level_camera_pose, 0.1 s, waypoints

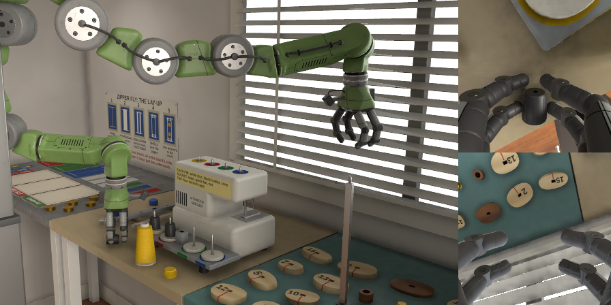R 321 273 1331, 8 99 7, -40 -4 92, 54, tips 18 -35 135, 18 35 134, -18 34 134, -18 -35 135. L -319 583 1477, 0 100 0, 12 0 -99, 11, tips 18 13 147, 18 -14 146, -18 -21 147, -18 22 147. Base. Camera 606, 0 22 98, 100 -1 0
R580568583508599507460496592054t500500500i500500500m500500500r500500500 L420646619500600500512500401011t500500500i500500500m500500500r500500500 B500500500

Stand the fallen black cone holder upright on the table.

R580568583508599508460496591053i500500501 L420646619500600499513499401008t500497498i500503498m500509497r500491497
